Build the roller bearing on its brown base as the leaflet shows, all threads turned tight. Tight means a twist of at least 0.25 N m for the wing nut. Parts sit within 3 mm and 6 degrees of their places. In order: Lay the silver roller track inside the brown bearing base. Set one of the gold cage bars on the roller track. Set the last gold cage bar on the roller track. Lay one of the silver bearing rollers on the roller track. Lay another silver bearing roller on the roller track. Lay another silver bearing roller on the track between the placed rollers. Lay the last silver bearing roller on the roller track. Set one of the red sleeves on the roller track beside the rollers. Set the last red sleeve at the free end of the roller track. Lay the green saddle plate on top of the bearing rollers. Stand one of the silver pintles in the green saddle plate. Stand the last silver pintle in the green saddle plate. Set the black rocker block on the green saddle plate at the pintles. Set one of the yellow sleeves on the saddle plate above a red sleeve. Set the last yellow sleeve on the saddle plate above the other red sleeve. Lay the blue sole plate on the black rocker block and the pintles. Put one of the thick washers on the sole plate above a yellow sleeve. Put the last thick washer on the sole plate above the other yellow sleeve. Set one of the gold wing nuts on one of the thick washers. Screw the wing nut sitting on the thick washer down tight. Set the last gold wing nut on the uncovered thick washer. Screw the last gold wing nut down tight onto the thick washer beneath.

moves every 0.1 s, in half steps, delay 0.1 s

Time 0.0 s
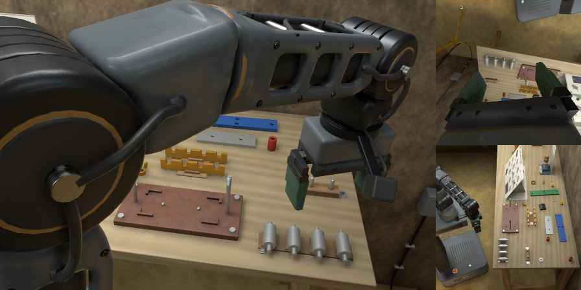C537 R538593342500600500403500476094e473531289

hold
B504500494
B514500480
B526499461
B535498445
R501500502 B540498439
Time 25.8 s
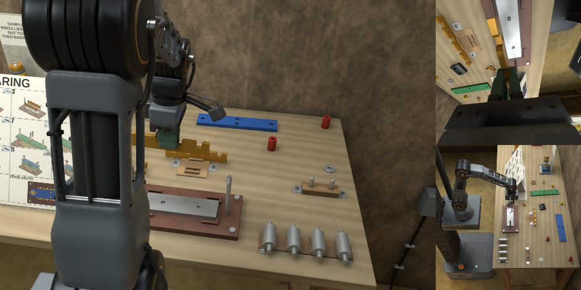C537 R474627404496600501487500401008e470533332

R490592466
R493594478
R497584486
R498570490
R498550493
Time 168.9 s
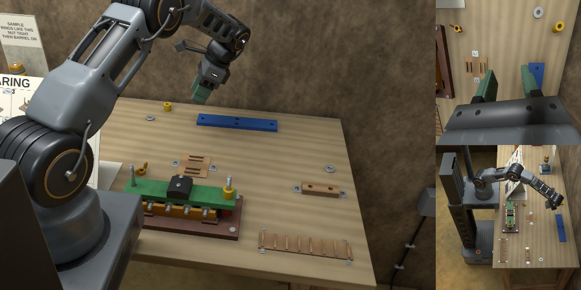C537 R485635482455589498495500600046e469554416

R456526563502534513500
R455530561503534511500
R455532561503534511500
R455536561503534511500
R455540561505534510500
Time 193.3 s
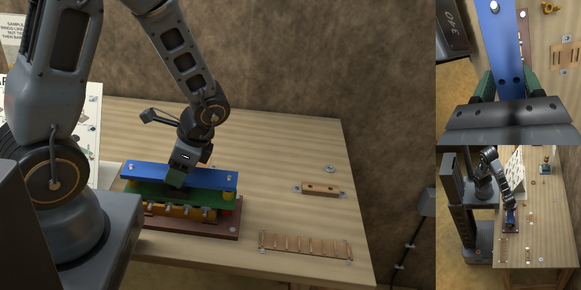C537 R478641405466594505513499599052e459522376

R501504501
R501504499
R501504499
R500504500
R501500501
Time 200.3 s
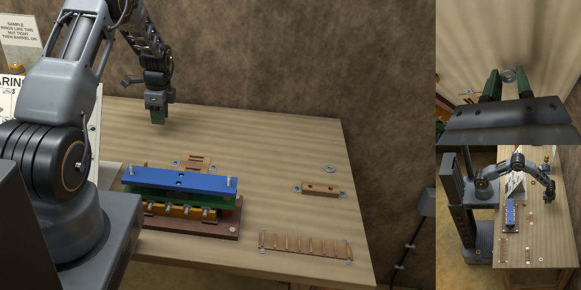C537 R460658483500600500513500599029e447553423

R551472411
R550472413
R550472413
R551474411
R551472411
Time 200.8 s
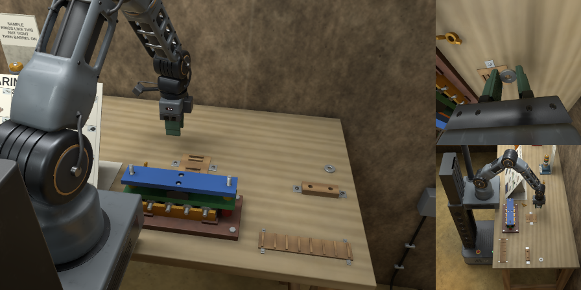C537 R475650457500600500513499599029e455536406

R550472413500500500500
R550472413
R552474414
R553474413
R551472411
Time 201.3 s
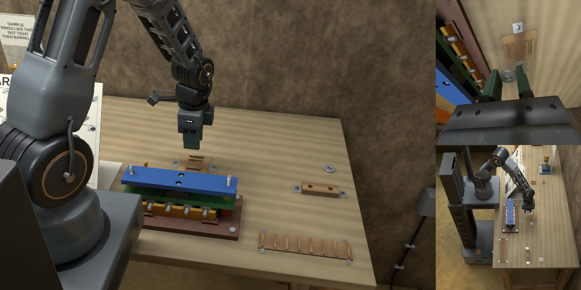C537 R487644436500600501513499599029e458528393

R551472411
R553472413
R552472414
R550474416
R545478424
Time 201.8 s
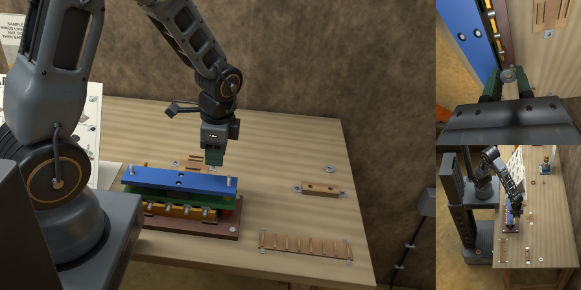C537 R501636412500600501513499599029e458523378

R538488437
R524504462
R512516484
R504514496
hold
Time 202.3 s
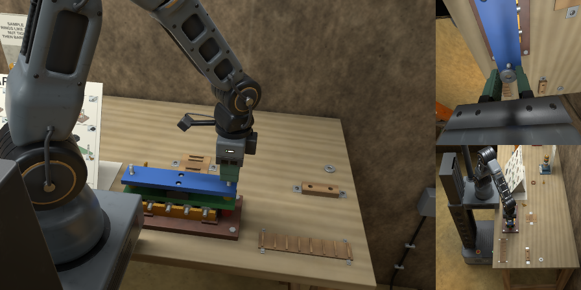C537 R508636401500600500513500599029e460522373

hold
hold
hold
R500502503
R499504504
R500506503500498500500
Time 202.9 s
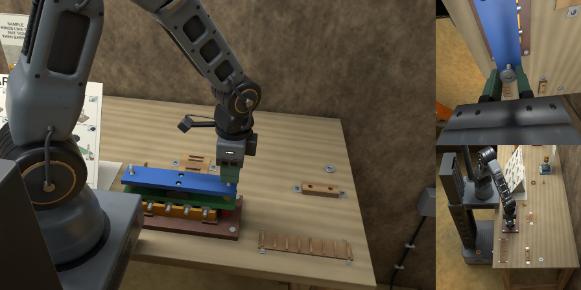C537 R508637401500600500513500599029e460522373

R500508500
R500510500
R500510500
R500510500
R500510500
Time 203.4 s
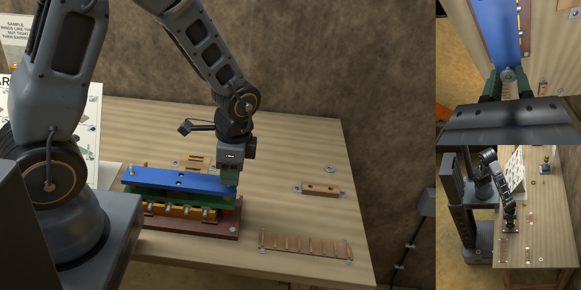C537 R508639401500600500513499599029e462523374

R500510500
R500510500
R500510500
R500510500
R500510500
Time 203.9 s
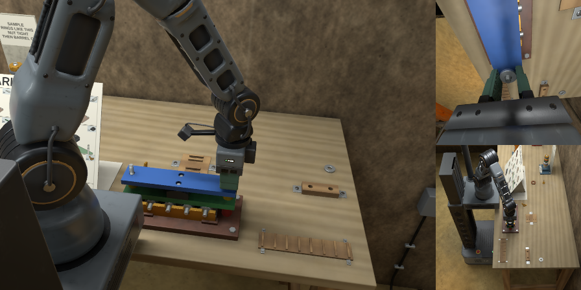C537 R508642401500600500513499599029e464524375

R500508500
R500504500
R500502500500500500510
R500500500500500500508
hold
hold
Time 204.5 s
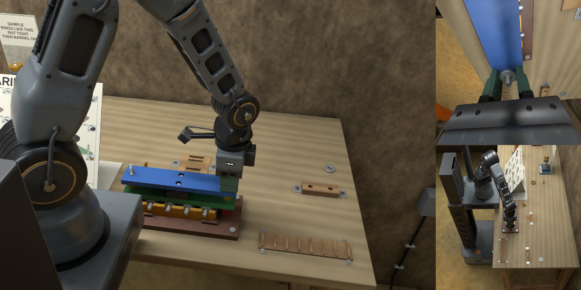C537 R508643401500600500513500599029e465525376

hold
hold
hold
hold
R500478500
R504458501500504500500
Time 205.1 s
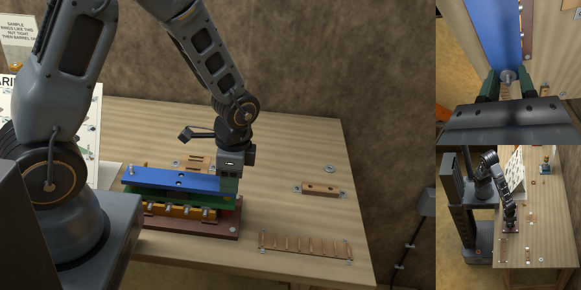C537 R508643401500600500513500599037e465525376

R529462504502516504500
R554478509502526510515
R568492511502532513500
R568498511503534511500
R567500513505534510500
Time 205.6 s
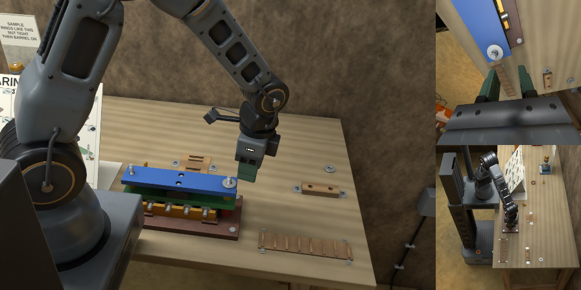C537 R521636403493600503535500594037e470527375

R569500514505536510500
R567500516505536510500
R566500517507534510500
R565500521507534510500
R563500526509534508500
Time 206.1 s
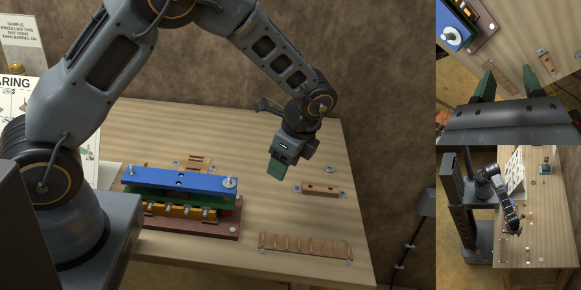C537 R539636408485598512564500577052e484537377

R559500530507534507500
R557498533507534507500
R554498539510534507500
R553500543512536505500
R550504546510536504500
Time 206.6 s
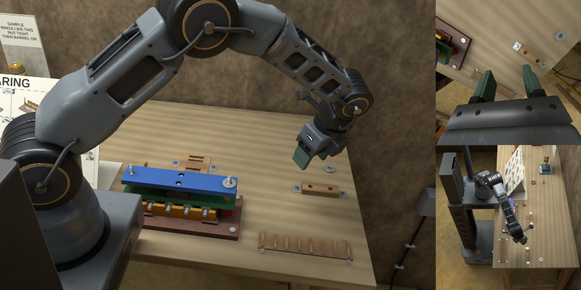C537 R555636418485595525585500552052e493547379

R547508549510534504500
R545518555512534505500
R545528558513534504500
R542536560511534502500
R541542562510536501500
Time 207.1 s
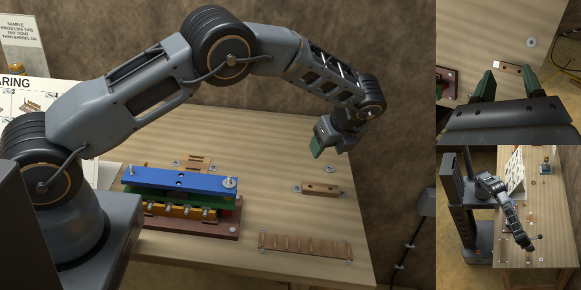C537 R567641433491592539598501522052e501561384

R541550565511536500500
R541552562513534498500
R536546555511530500500
R529538548510526498500
R520528535507518498500
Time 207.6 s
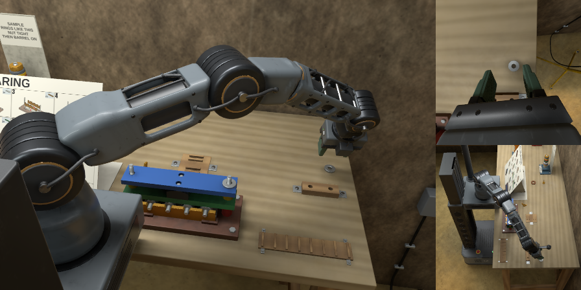C537 R577652447502588548600501495052e504576389

R514518523504512498500
R508508512
hold
hold
hold
R499518499
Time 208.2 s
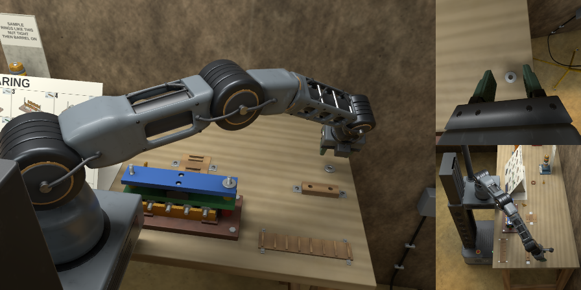C537 R579656451506586550599500487052e505583391

R497534497
R497544497
R499542499
R499536499
R500524500501502499500
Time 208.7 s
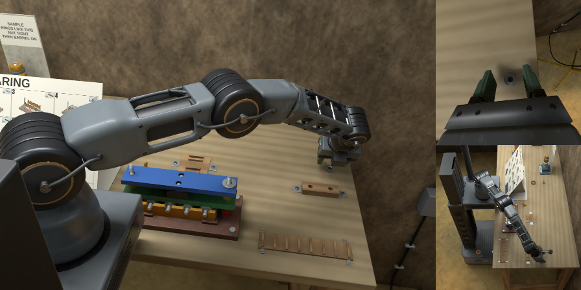C537 R579665451506587550599500487052e506590392

hold
R500504500500500500500
hold
R500502500500500500467
hold
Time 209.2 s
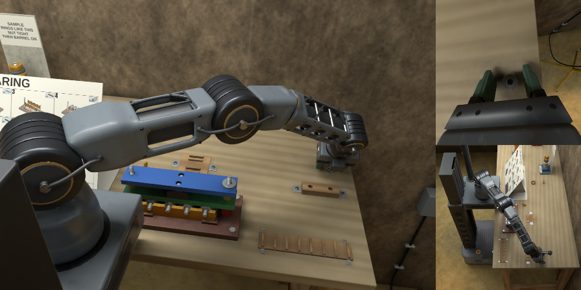C537 R579667451507586550599500487052e506590392

hold
hold
hold
hold
hold
hold
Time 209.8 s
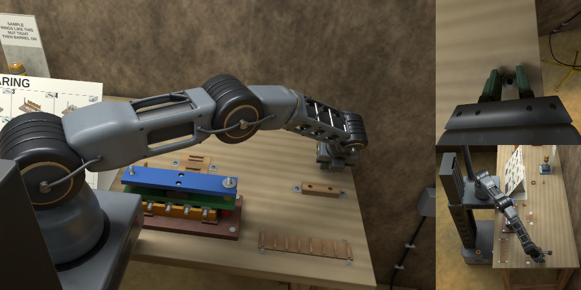C537 R578667451507586550599500487029e506590392

hold
hold
R496482499500498500500
R487464496500494500500
R466460493499482499500
R443472488500470500500
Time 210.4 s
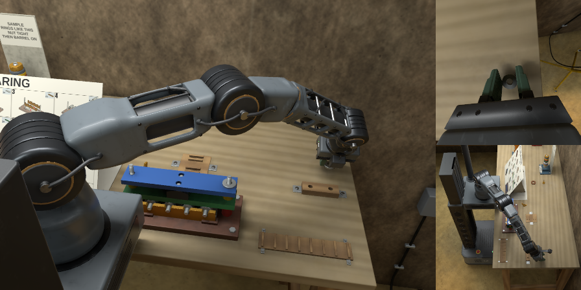C537 R577663450505586550600500490029e505586391

R431478486500464500500
R429480483500462500500
R429480483499462501500
R429480483499462501500
R429482483499462501500
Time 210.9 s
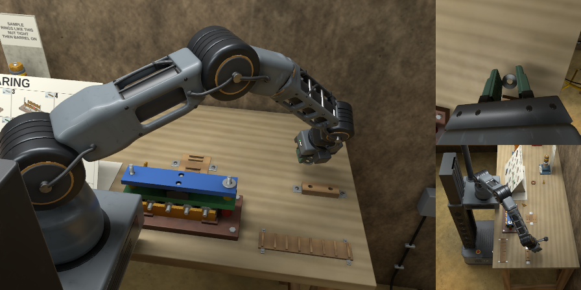C537 R558657446489587549597499523029e501568390

R427482482500462500500
R429480483500462500500
R429480483500462503500
R429480483499462501500
R429480483500462500500
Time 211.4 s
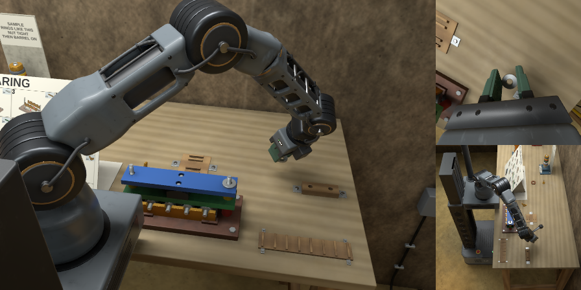C537 R539652441473586542583500555029e495556389

R430480482500464500500
R431482480499464501500
R430482482499462501500
R430482482500462500500
R430480482500464500500
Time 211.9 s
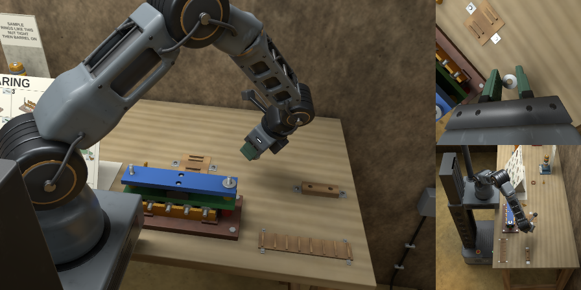C537 R518646435460587529557499582029e486544389

R431480480499464501500
R431480480499462501500
R433482482500462500500
R433482482500464500500
R431482480499464501500
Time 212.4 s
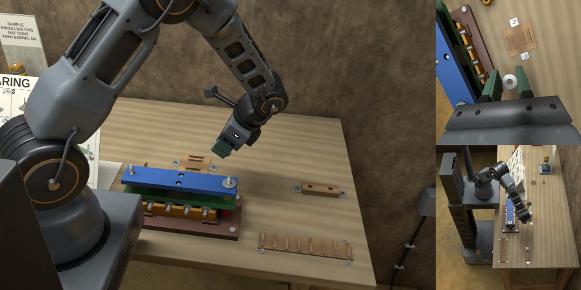C537 R501642430453587515528499596029e479538389

R431480480499464501500
R433480482500464500500
R434480480500464500500
R434482480499464501500
R434482480499462501500
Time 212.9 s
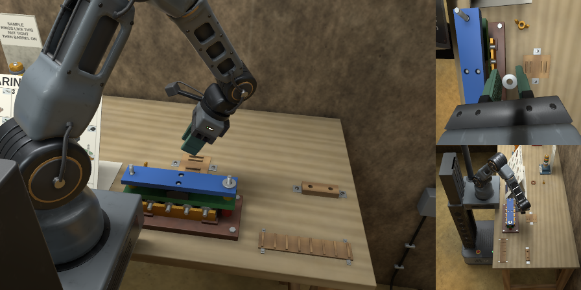C537 R482637425451587498495500600029e468530388

R436482482500464500500
R443482485500468500500
R453486486500474500500
R466490490499482501500
R477494492499488501500
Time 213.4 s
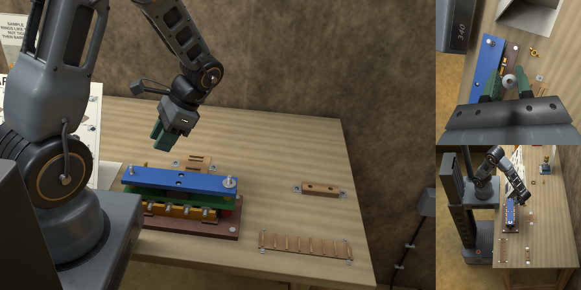C537 R467633420454587483466500594029e457525386

R490496496500494500500
hold
hold
hold
R488500489
R473500476
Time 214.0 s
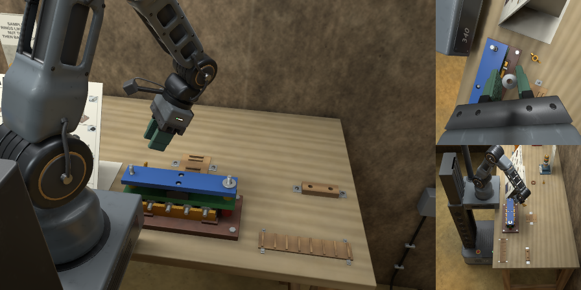C537 R465632419454587481462500593029e455524385

R460500463
R453500457
R453500457500498503500
R460502463
R475508477
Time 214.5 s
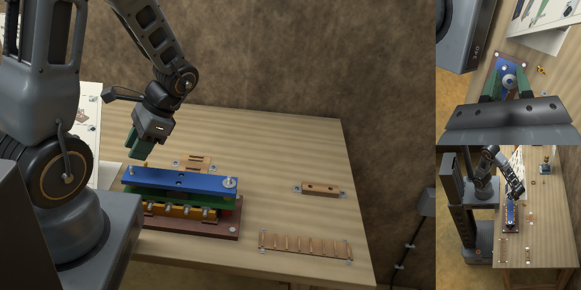C537 R455632410454587481462500592029e449520379

R487512488
hold
hold
R500500500
hold
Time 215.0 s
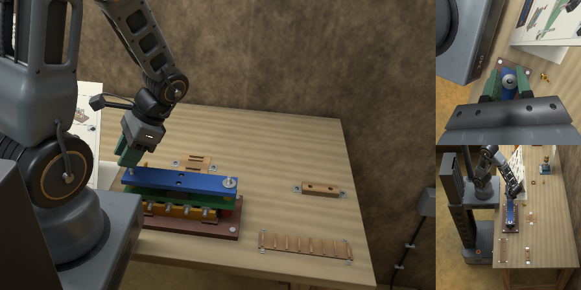C537 R451634406454586481461500592029e448520378

hold
R500502500
R501506501500502500500
R501508501
R500510500
R499510499
R500510500
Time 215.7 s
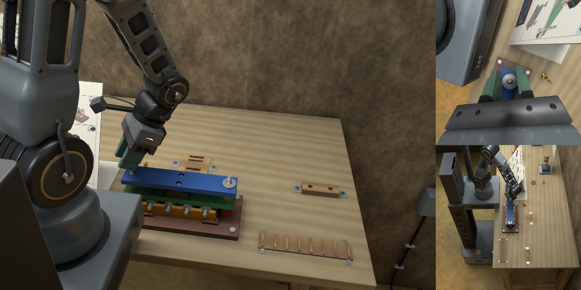C537 R451636407453586481462500593029e449521379

R500510500
R500510500
R500510500
R500510500
R501510501
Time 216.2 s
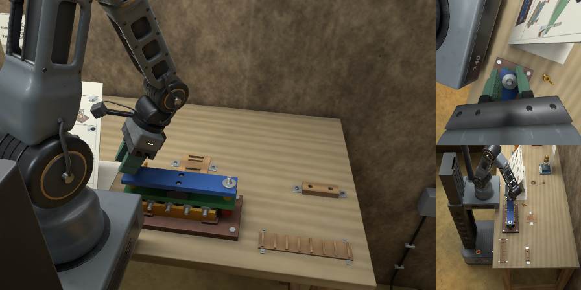C537 R451639406453586481462500593029e451522382

R500510500
R500510500
R500508500
hold
R500502500500500500510
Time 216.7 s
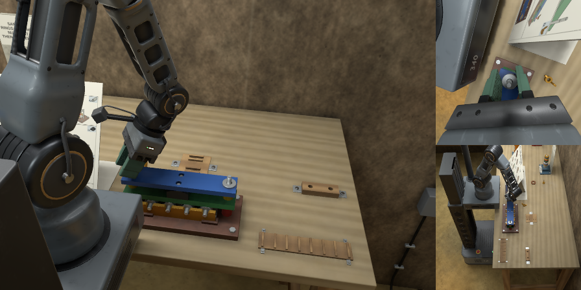C537 R451641407453586481462500593029e452523384

R500500500500500500508
R500500500
hold
hold
hold
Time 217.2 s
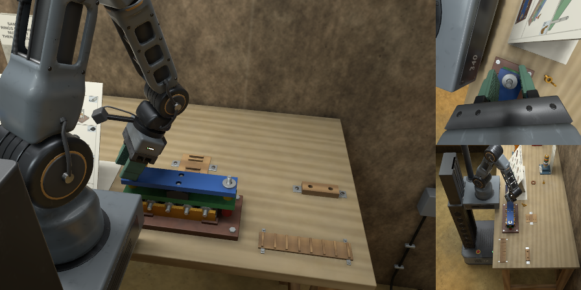C537 R451641407453586481462500593039e453523384

hold
hold
R500478500
R502456507501500499500
R504448537501504496500
R507452572502510491509
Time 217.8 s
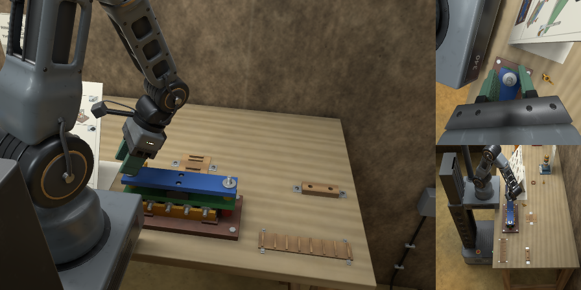C537 R451637407454587482462499593037e450521380

R511458594502512491500
R511462600504514490500
R510464601504514490500
R509466603504514490500
R505470605502514489500
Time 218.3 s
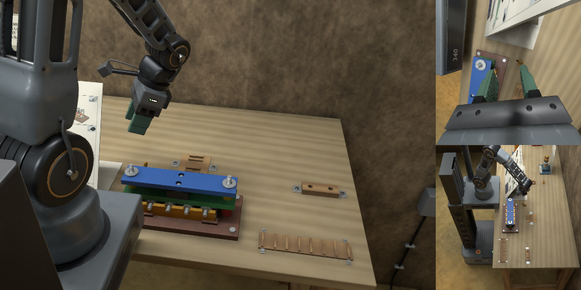C537 R454624434461591489474500597046e447522384

R500476606504516487500
R490484605504518487500
R479492603502518486500
R463498599504518484500
R447502593504520484500
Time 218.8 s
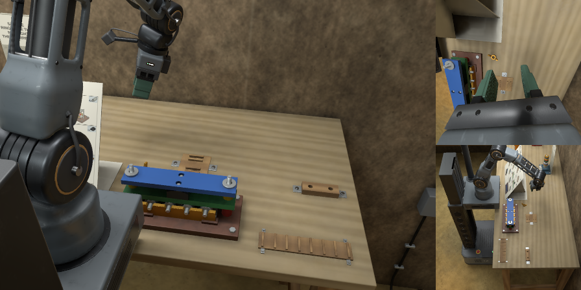C537 R452619459470595496487501599046e446526394

R433508579501520484500
R424516568501518484500
R419532556502516486500
R418548542501514487500
R421562533501512490500
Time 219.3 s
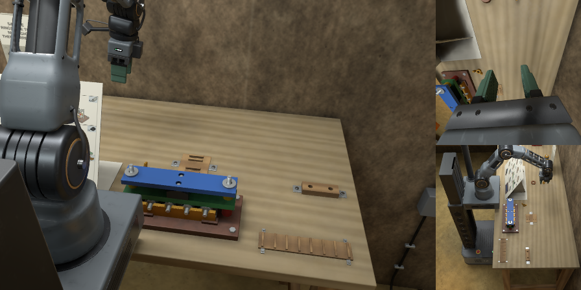C537 R434622480484599501504500600046e438532406

R423572527500512492500
R427576523500512492500
R427576520500510492500
R429576519500510492500
R431574519500510492500
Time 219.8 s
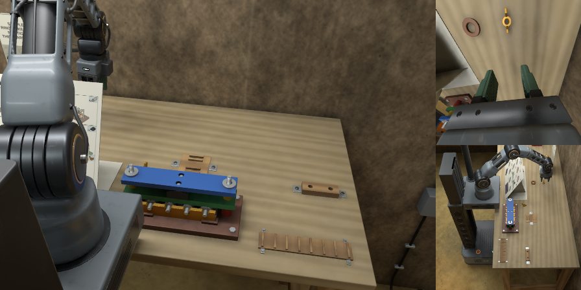C537 R411643488494600501516500599046e424547420

R438566517498510493500
R448554515500508494500
R464540510500504497500
R476526505500502497500
R489512503
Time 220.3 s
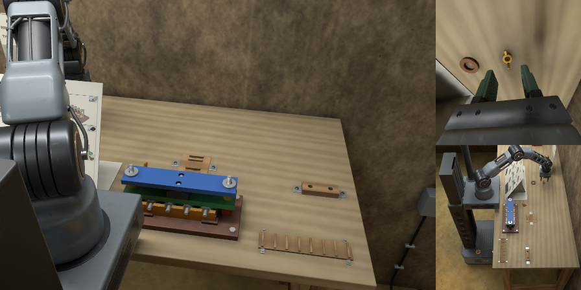C537 R397657491500600500523500597046e417558425

hold
R500500500
hold
R500502500
R500514500500502500500
R500530500
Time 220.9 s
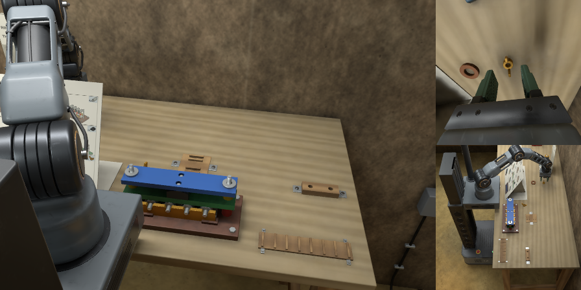C537 R396659492500600500524500597046e416560426

R500538500
R500538500501500501500
R500532500
R500524500
R500512500
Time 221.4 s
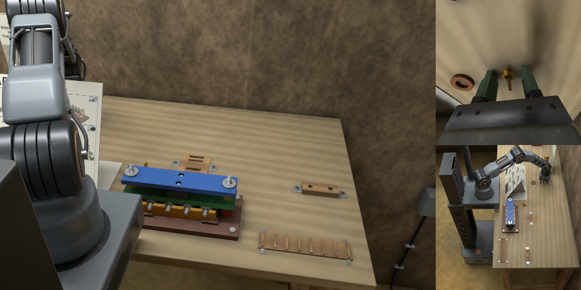C537 R396669492500600500524500597046e415565429

hold
hold
R500500500500500500466
hold
hold
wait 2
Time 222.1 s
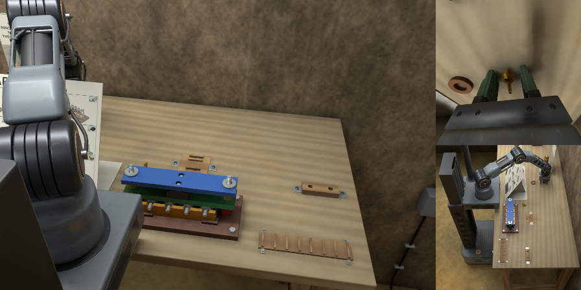C537 R396670492500600501524499597038e415566429

hold
hold
hold
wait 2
R503478497
R510454495500498500500
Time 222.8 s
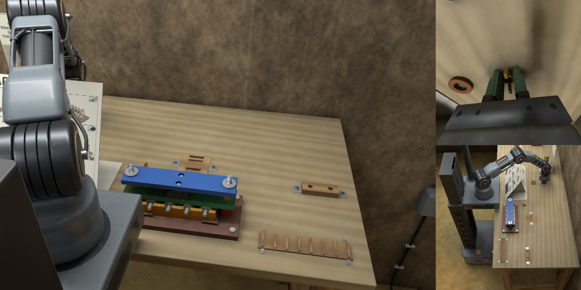C537 R396669492500600500524500597021e415565428

R533438484500488500500
R560434473499480501500
R572428469499476501500
R574426467499474499500
R574428467499472499500
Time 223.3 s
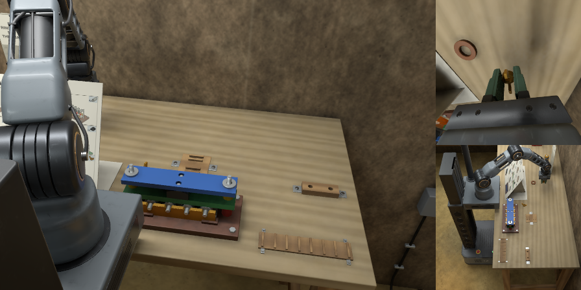C537 R407654487499600501512499599021e422551422

R575428466499472499500
R576428464500474500500
R576432464500474500500
R579438461499472499500
R585446458499468499500
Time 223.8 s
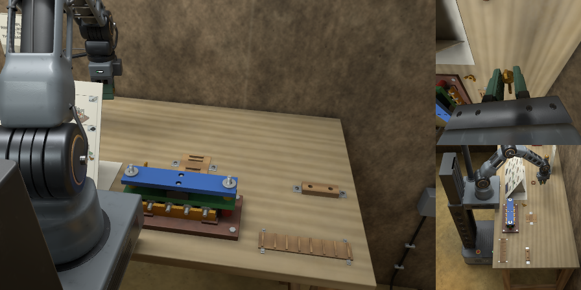C537 R427635478499600501487499599021e432535409

R587458452499466499500
R588470448500466500500
R590484444500466500500
R589494438499464499500
R588500434499464499500
